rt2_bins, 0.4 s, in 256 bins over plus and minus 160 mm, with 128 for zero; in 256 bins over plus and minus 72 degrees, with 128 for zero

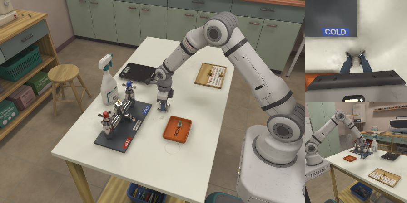R 582 -184 17, 0 0 -100, 10 -99 0, 31. Base. Camera 279 728 900, 28 -70 -66, -93 -36 -1

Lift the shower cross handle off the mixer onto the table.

0 128 128 128 128 128 128 139 128 128 128
